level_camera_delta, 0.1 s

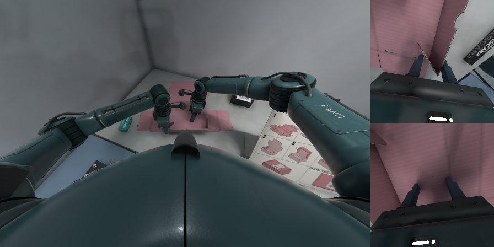R 36 553 438, -20 98 0, -2 0 100, 66. L -90 518 330, 0 100 -1, 2 -1 -100, 44. Base. Head 0 56. Camera 569, 0 83 56, 100 0 0

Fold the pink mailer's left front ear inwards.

R500517500501500500499 L502502502500500500469 B500500500
